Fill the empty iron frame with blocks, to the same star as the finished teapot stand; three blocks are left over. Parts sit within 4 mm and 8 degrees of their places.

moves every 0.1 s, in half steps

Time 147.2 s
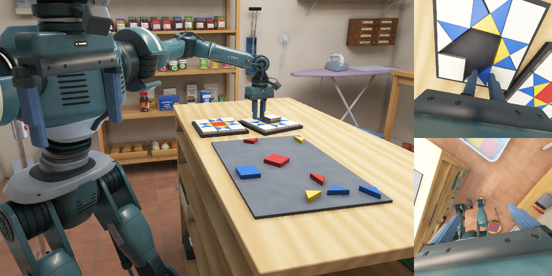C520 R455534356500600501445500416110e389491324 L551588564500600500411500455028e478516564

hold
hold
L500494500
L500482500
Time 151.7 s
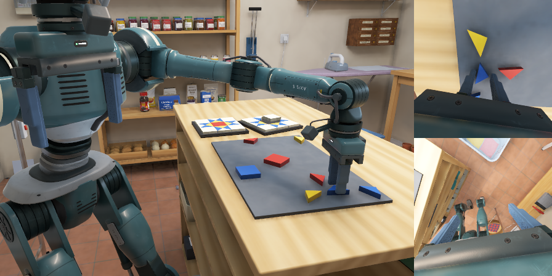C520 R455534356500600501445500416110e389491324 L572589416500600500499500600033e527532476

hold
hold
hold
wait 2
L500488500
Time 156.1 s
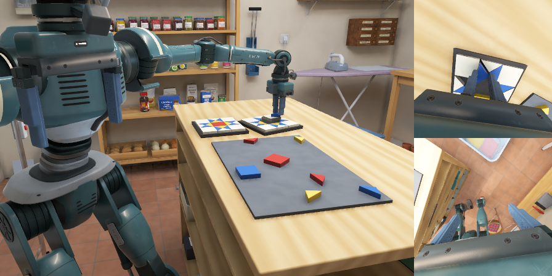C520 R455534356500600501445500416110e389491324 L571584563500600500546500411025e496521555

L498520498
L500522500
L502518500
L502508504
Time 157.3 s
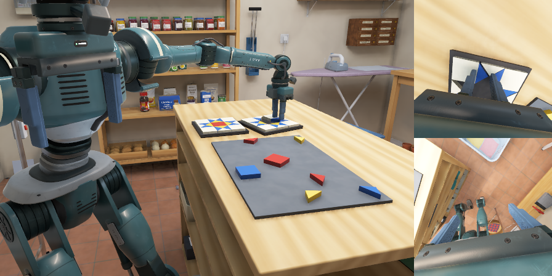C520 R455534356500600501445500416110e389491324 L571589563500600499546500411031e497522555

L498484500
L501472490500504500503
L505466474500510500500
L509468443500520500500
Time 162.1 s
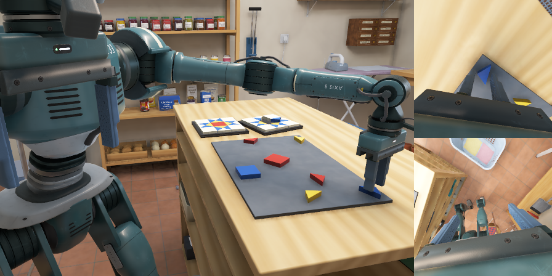C520 R460534331500600501445500416110e394491298 L592587413499600499417499444034e533531460

L500512500
hold
L500500500
L500500500500500500484
hold
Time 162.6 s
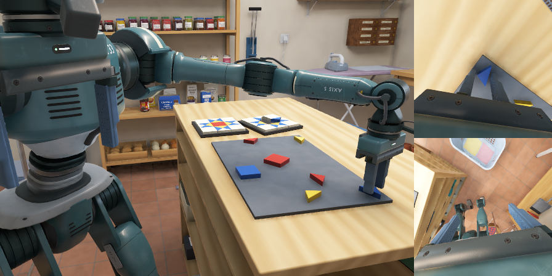C520 R460534331500600501445500416110e394491298 L592589413499600499417499444034e533531459

hold
hold
hold
hold
L500488500
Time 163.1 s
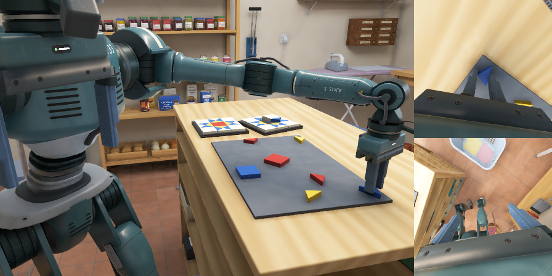C520 R460534331500600501445500416110e394491298 L592589413499600499417499444025e533531459

L500476504500498500500
L495468526500486500500
L488470553500472500500
L480474584500454500500
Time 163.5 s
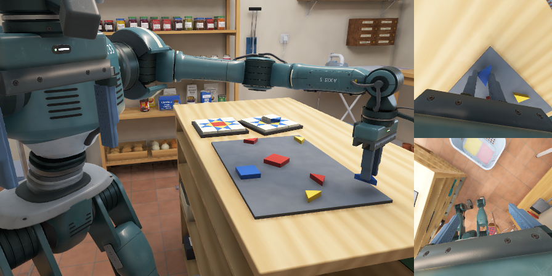C520 R460534331500600501445500416110e394491298 L591583421500600499426499433025e534530467

L473480606500440500500
L472486618500434502500
L472490622500432502500
L472492622500432502500
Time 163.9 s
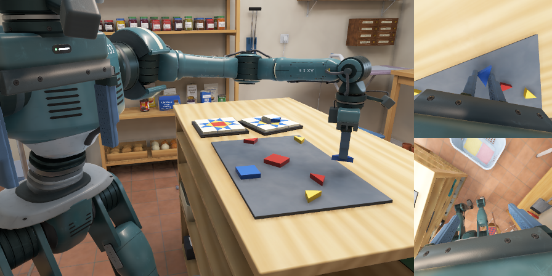C520 R460534331500600501445500416110e394491298 L585580445500600499465499406025e529529492

L472494620502432502500
L472496620502432502500
L472498620500432500500
L474498620500432500500
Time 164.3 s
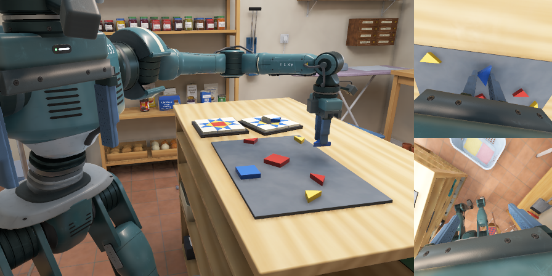C520 R460534331500600501445500416110e394491298 L579579470500600500514500401025e519527512

L474498620500432500500
L472500620500432500500
L472500620500432500500
L472502620500432502500
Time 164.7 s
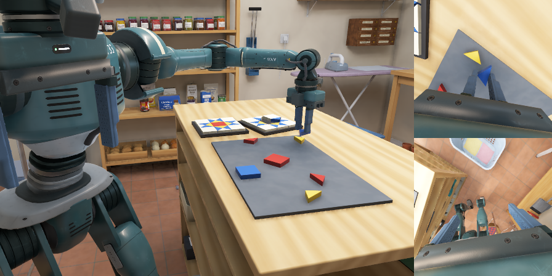C520 R460534331500600501445500416110e394491298 L574579492500600500554499416025e506523526

L472502620500432502500
L474502618502434500500
L474504620502432500500
L472504620500432500500
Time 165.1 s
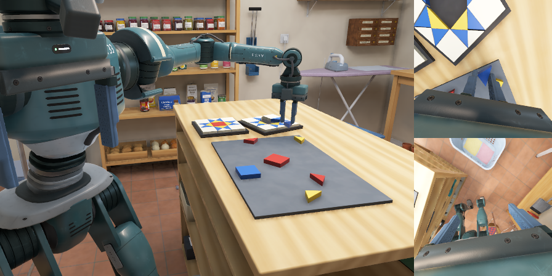C520 R460534331500600501445500416110e394491298 L569579517500600500588500452025e495518533

L472504622500432500500e459488521
L472506620502434500500
L474508618502434500500
L472510620502432500500
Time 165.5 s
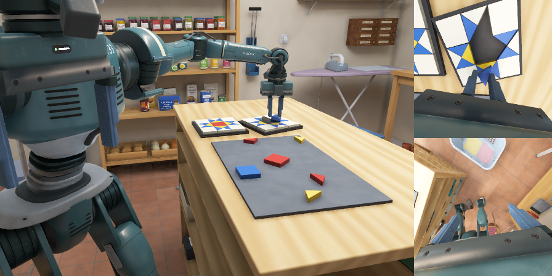C520 R460534331500600501445500416110e394491298 L562581546499600500600501506025e488516537

L472510616500434498500
L476510602500444498500
L482512580500456500500
L490512547502474500500
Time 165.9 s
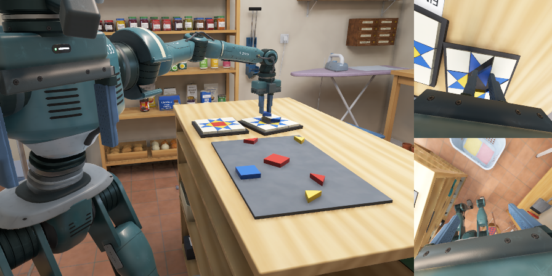C520 R460534331500600501445500416110e394491298 L557583565500600499590500543025e488516537

L495510524502488500500
L499504506502496500500
hold
L500500500500500500500
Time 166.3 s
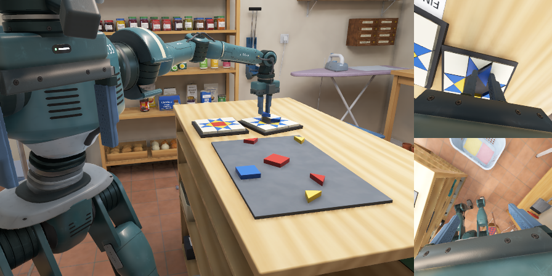C520 R460534331500600501445500416110e394491298 L557584567500600500589500546025e489516536

hold
hold
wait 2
L500504500
L502510502498500500500
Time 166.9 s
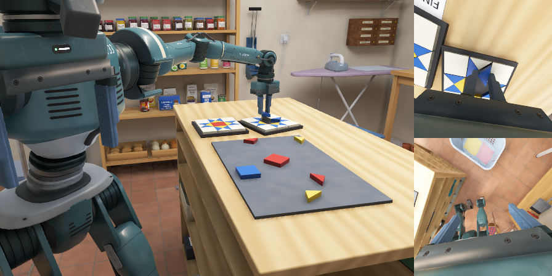C520 R460534331500600501445500416110e394491298 L557584567500600500589500546025e489516536

L502518502
L502522500
L500518502
L502508504
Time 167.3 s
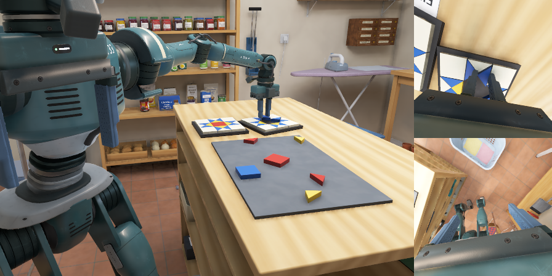C520 R460534331500600501445500416110e394491298 L557588567500600499589500546025e491517536

hold
hold
hold
L500500502500500500510
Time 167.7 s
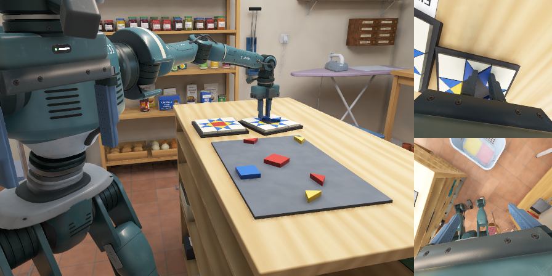C520 R460534331500600501445500416110e394491298 L558589567500600499589500546025e491518535

L500500502500500500506
hold
hold
L500494500
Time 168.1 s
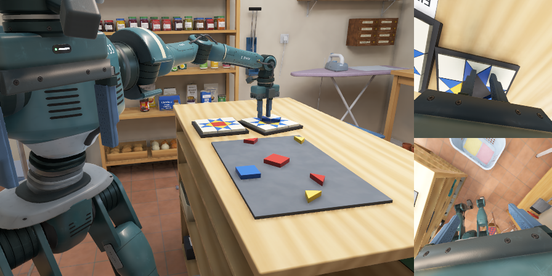C520 R460534331500600501445500416110e394491298 L558588568500600499589500546031e491518535

L500482500
L501470490500502500503
L507462473
L517462444500506500500e485496506
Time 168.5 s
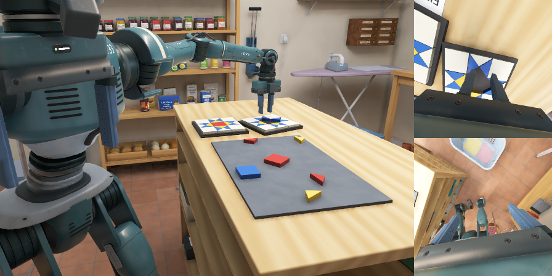C520 R460534331500600501445500416110e394491298 L559582564500600499590500545034e490516536

L527466409500510500500
L534474383500512500500
L535484373500514500500
L537492371500514500500
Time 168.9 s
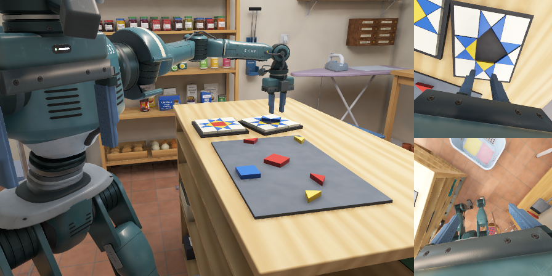C520 R460534331500600501445500416110e394491298 L564577543500600500593500537034e489516536

L537498373500514500500
L537504373500514500500
L535508373500514500500
L532514385498512502500
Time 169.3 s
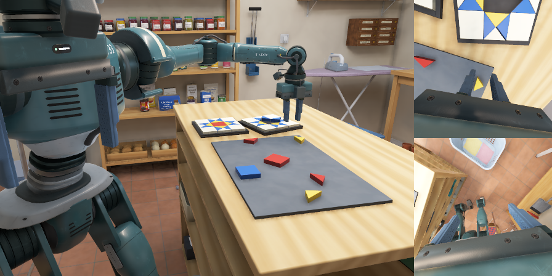C520 R460534331500600501445500416110e394491298 L573578513500600500596500526034e498519532

L527520407498510500500
L520522436500508500500
L510518467
L503512488
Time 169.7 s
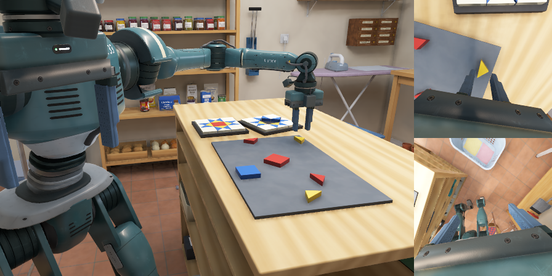C520 R460534331500600501445500416110e394491298 L576582502500600500598500522034e505523527

hold
hold
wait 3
L502518500
L504536500498500500500
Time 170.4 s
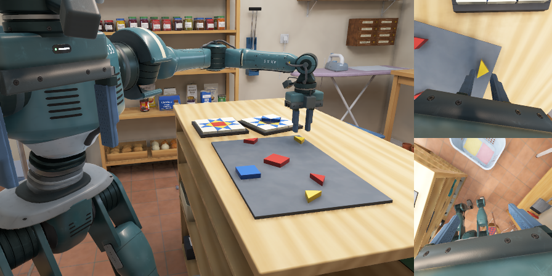C520 R460534331500600501445500416110e394491298 L576583502500600500597500522034e505523526

L504536500
L502522500
L500510500
L498504500
